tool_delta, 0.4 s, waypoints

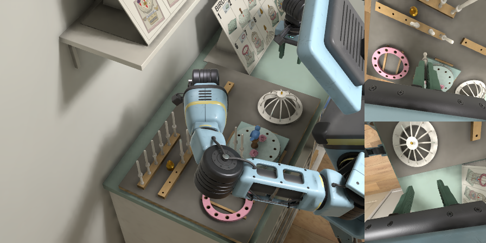R 283 1217 1273, 0 100 0, -88 0 48, 52. L -2 1225 982, 0 100 -1, 33 1 94, 6. Base. Camera 2196, -5 77 64, 100 6 0

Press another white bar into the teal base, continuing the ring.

R500500500 L446562505500500500494
